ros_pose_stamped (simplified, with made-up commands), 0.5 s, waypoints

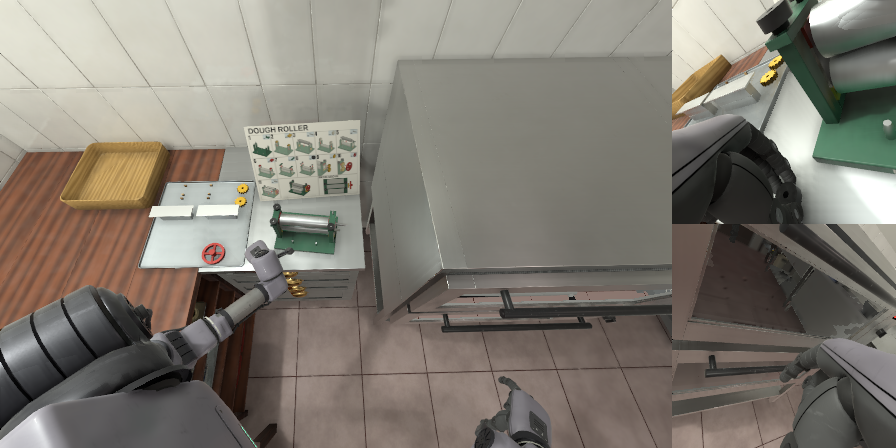R 390 -290 218, 0 0 -100, 100 0 0, 62, tips 15 -6 124, 25 99 125, 5 44 74, -11 40 66, -27 37 59. L 273 455 17, 0 0 -100, -13 -99 0, 16, tips 15 -30 124, 22 -62 125, 5 -62 125, -11 -40 63, -27 -38 56. Base. Head 43 63. Camera 206 43 939, 33 31 -89, 68 -73 0
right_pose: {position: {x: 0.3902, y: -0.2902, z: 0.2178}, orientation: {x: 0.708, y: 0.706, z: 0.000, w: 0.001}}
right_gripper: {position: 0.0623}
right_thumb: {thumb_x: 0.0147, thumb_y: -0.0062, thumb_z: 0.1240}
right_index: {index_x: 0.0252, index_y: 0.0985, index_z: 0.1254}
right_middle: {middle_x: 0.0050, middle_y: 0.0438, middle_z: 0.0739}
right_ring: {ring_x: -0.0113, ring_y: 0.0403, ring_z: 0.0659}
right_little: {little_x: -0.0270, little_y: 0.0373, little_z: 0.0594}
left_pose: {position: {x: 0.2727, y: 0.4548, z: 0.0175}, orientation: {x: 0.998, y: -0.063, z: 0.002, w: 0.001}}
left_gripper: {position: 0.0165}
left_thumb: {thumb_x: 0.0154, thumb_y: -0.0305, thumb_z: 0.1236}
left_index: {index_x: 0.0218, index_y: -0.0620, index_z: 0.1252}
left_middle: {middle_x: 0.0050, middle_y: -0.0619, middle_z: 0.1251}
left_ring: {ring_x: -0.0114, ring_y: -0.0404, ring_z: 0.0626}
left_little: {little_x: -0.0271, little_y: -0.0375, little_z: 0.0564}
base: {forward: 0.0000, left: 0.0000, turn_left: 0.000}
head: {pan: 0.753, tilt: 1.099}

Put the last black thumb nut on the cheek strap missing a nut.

right_gripper: {position: 0.0625}
right_thumb: {thumb_x: 0.0146, thumb_y: -0.0062, thumb_z: 0.1239}
right_index: {index_x: 0.0248, index_y: 0.0985, index_z: 0.1255}
right_middle: {middle_x: 0.0050, middle_y: 0.0438, middle_z: 0.0736}
right_ring: {ring_x: -0.0114, ring_y: 0.0403, ring_z: 0.0660}
right_little: {little_x: -0.0272, little_y: 0.0381, little_z: 0.0589}
left_pose: {position: {x: 0.2732, y: 0.4544, z: 0.0258}, orientation: {x: 0.998, y: -0.063, z: 0.002, w: 0.001}}
left_gripper: {position: 0.0016}
left_thumb: {thumb_x: 0.0182, thumb_y: -0.0564, thumb_z: 0.1133}
left_index: {index_x: 0.0208, index_y: -0.0475, index_z: 0.1203}
left_middle: {middle_x: 0.0050, middle_y: -0.0479, middle_z: 0.1191}
left_ring: {ring_x: -0.0115, ring_y: -0.0415, ring_z: 0.0573}
left_little: {little_x: -0.0271, little_y: -0.0387, little_z: 0.0527}
